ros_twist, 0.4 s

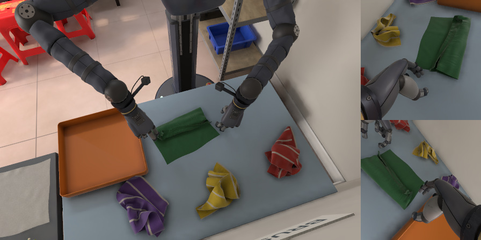R 459 -311 102, -17 -1 -99, 89 42 -16, 60, tips 15 9 124, 23 84 125, 6 84 125, -10 40 66, -21 39 59. L 470 -1 40, -46 -1 -89, -76 52 39, 37, tips 15 -21 125, 24 -73 125, 6 -73 126, -10 -40 66, -22 -40 59. Base. Camera 829 -262 847, -44 10 -89, 28 96 -3

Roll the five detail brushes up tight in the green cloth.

right_twist: {linear: {x: 0.000, y: 0.000, z: 0.000}, angular: {x: 0.00, y: 0.00, z: 0.00}}
right_gripper: {position: 0.060}
right_thumb: {thumb_x: 0.000, thumb_y: 0.000, thumb_z: 0.000}
right_index: {index_x: 0.000, index_y: 0.000, index_z: 0.000}
right_middle: {middle_x: 0.000, middle_y: 0.000, middle_z: 0.000}
right_ring: {ring_x: 0.000, ring_y: 0.000, ring_z: 0.000}
right_little: {little_x: 0.000, little_y: 0.000, little_z: 0.000}
left_twist: {linear: {x: -0.018, y: 0.108, z: 0.012}, angular: {x: -0.35, y: -0.40, z: -0.46}}
left_gripper: {position: 0.040}
left_thumb: {thumb_x: 0.000, thumb_y: 0.000, thumb_z: 0.000}
left_index: {index_x: 0.000, index_y: 0.000, index_z: 0.000}
left_middle: {middle_x: 0.000, middle_y: 0.000, middle_z: 0.000}
left_ring: {ring_x: 0.000, ring_y: 0.000, ring_z: 0.000}
left_little: {little_x: 0.000, little_y: 0.000, little_z: 0.000}
cmd_vel: {linear: {x: 0.000, y: 0.000}, angular: {z: 0.000}}
